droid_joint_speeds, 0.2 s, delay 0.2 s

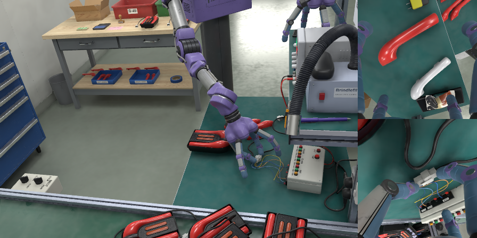R joints 44 10 42 45 -73 -35, 825 -319 28, 44 21 -87, 62 63 46, 81, tips 0 -9 177, 55 6 180, 0 92 179, -138 0 162. L joints 79 -20 38 70 -164 161, 737 14 424, 0 0 -100, -36 -93 0, 195, tips 0 110 179, 110 0 179, 0 -110 179, -110 0 179. Camera 1726 -931 926, -80 29 -53, 41 90 -13

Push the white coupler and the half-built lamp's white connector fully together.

[0.00, 0.00, 0.00, 0.00, 0.00, 0.00, 0.58, 0.000, 0.000, 0.000, 0.000, 0.000, 0.000, 0.000, 0.000, 0.000, 0.000, 0.000, 0.000, 0.00, 0.00, 0.00, 0.00, 0.00, 0.00, 0.00, 0.000, 0.000, 0.000, 0.000, 0.000, 0.000, 0.000, 0.000, 0.000, 0.000, 0.000, 0.000]
